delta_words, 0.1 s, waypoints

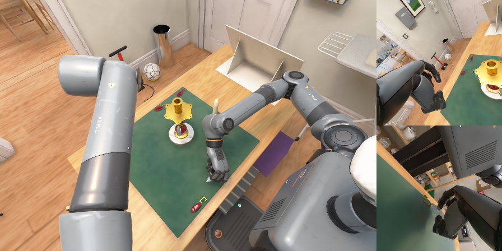R 76 716 206, -34 86 -38, 47 -19 -86, 6, tips 17 29 108, 25 59 109, 6 44 68, -13 41 61. L -210 415 361, 0 100 1, 27 1 -96, 10, tips 17 -28 108, 26 -65 109, 6 -44 75, -13 -40 66. Camera 762, -3 84 54, 100 3 0

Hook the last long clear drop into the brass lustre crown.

R left 5 up 15 tipnear 1 cw 5 tipright 3 close 3t500502499i500498499m500500500r500500499 L right 1 near 1 tipaway 0 open 1t500500500i500500500m500500499r500500499
